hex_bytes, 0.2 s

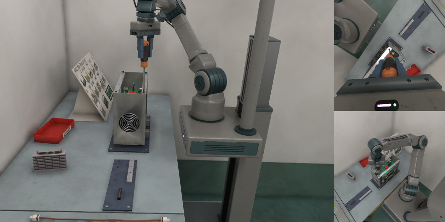R -70 237 1137, 0 100 -1, -69 0 -72, 32. Base. Camera 639, 2 38 93, 100 -6 0

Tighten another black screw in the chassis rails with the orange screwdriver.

7FF8007F37F8802A0CCB2800800800
